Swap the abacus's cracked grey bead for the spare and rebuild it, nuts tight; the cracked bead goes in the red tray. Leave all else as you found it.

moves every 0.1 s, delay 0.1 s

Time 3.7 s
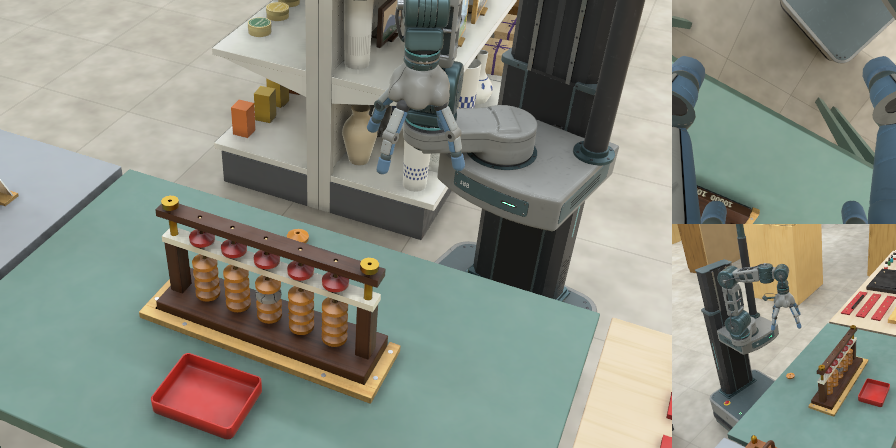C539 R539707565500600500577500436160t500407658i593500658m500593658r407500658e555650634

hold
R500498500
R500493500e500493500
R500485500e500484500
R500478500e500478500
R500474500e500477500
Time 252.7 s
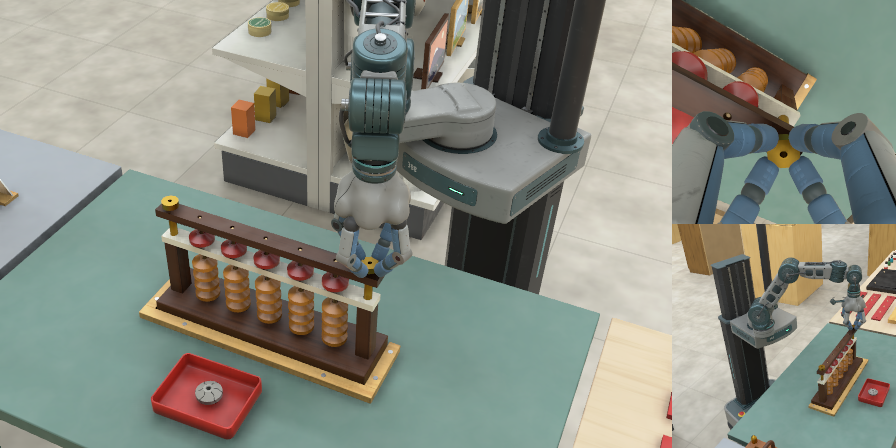C539 R516703481500600500576500435021t500480656i519500657m500520657r480500656e522632553

R500499500500561500500
R500499500500561500500
R500499500500561500500e500501500
R500499500500561500500
R500499500500561500500
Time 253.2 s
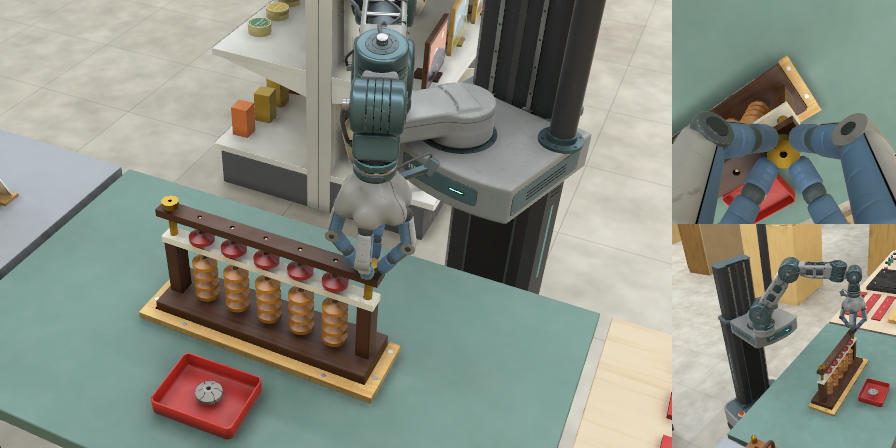C539 R516704481500600500465500406021t500480656i519500657m500520657r480500656e522631553

R500499500500561500500
R500499500500561500500
R500499500500561500500
R500499500500561500500e500500500
R500499500500561500500
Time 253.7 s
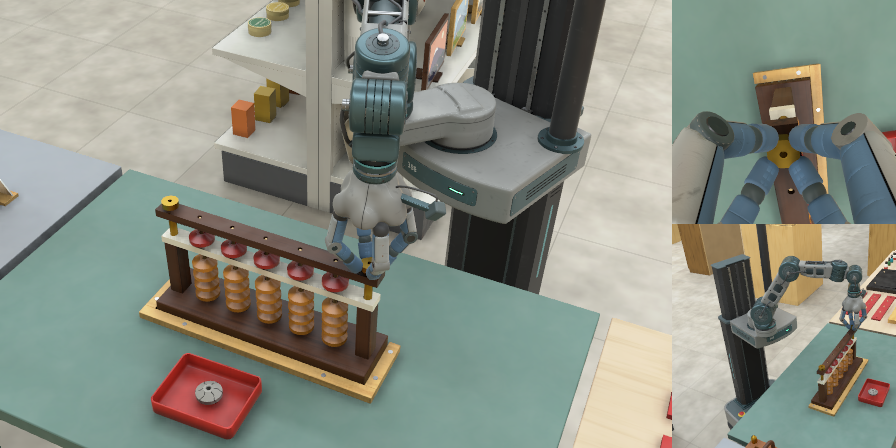C539 R516704481500600500400500491021t500480656i519500657m500520657r480500656e523630552

R500499500500561500500
R500499500500561500500
R500499500500561500500
R501499500500561500500e500499501
R501499500500557500500
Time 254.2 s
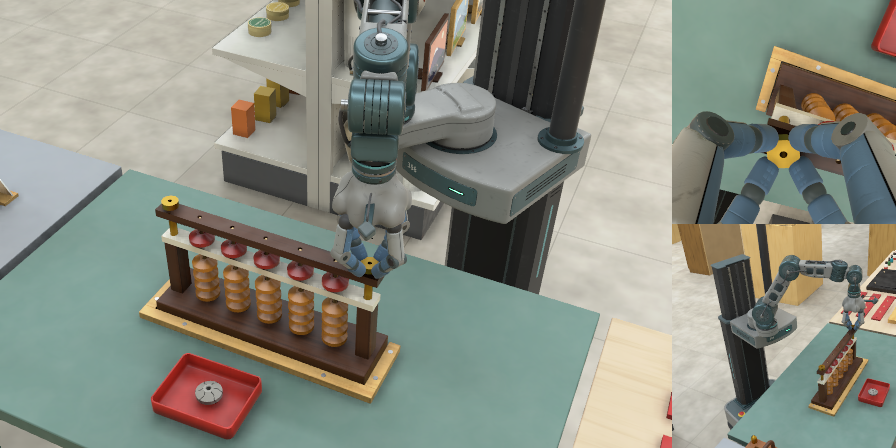C539 R516704481500600500448500585021t500480656i519500657m500520657r480500656e523629552

R501499500500536500500
hold
R501499500500502500500
hold
Rt500505498i489500495m500489495r511500495
Ri491500496m500491496r509500496
R501499500500498500500t500502500i497500499m500497499r503500499
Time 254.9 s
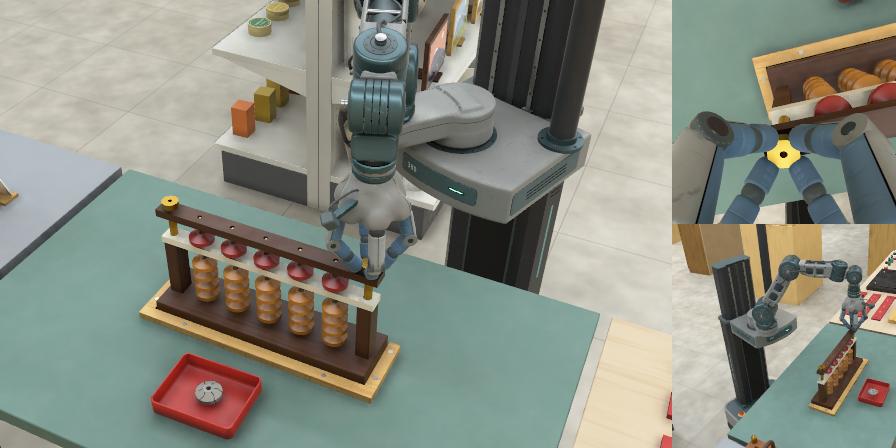C539 R516704481500600500489500599021t500480656i519500657m500520657r480500656e523629552

R500499500500496500500t500499500i501500500m500501500r499500500
R500499500500495500500t500497500i503500500m500503500r497500500
R500500500500491500500t500495499i504500499m500504499r495500499
R500500500500472500500
R500500500500452500500t500498500r498500500
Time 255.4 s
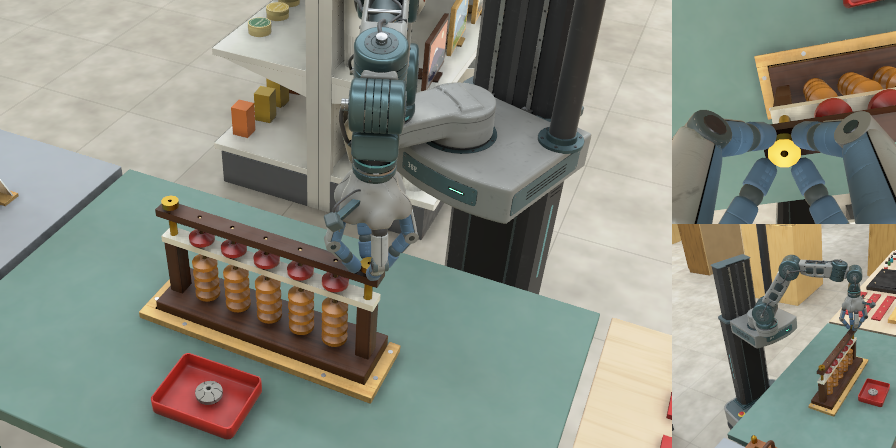C539 R516703481500600500483500598026t500478656i522500658m500523657r478500657e523629552

R500500500500442500500t500499501i503500501m500503501r498500501
R500500500500440500500t500498501i503500501r498500501e498504501
R499500501500439500500t500498501
R499499501500439500500i502500500m500502500
R500500500500439500500
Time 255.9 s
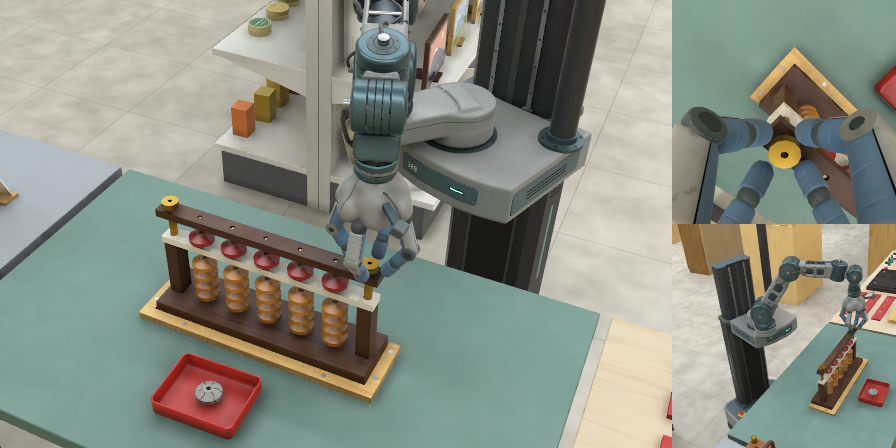C539 R516703481500600500407500536034t500473657i527500657m500527657r473500657e522630552

R501500499500439500500m500501500
R500500500500439500500t500499500
R500500501500439500500e498505501
R500500500500439500500
R500499500500439500500
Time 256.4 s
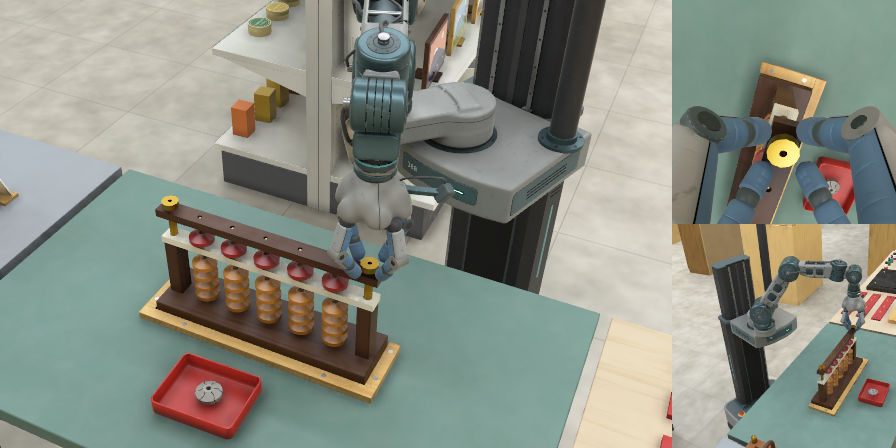C539 R516703481500600500427500432037t500472657i528500657m500528657r473500657e522631553

R500500500500439500500
R500500500500440500500
R499500500500440500500
R500500500500439500500
R500500500500439501500
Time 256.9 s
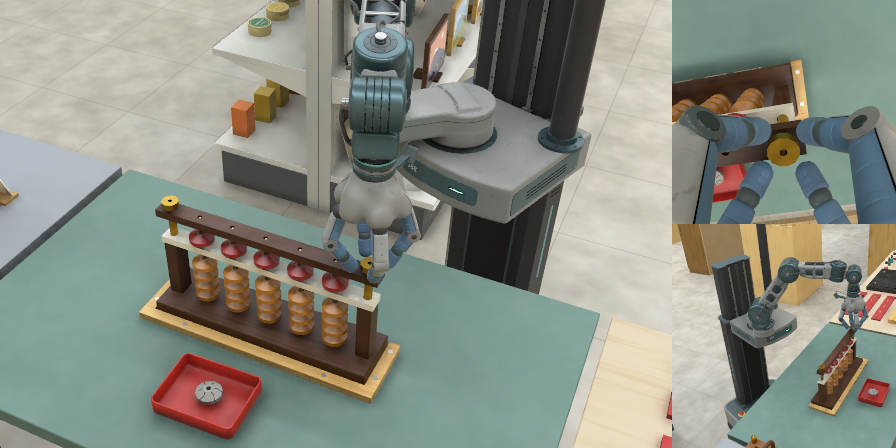C539 R516703481500600499528499404037t500472657i528500657m500528657r473500657e522632553

R500500500500439501500
R500500500500439500500e498505500
R500500500500439500500
R500499501500439500500
R501499500500439500500
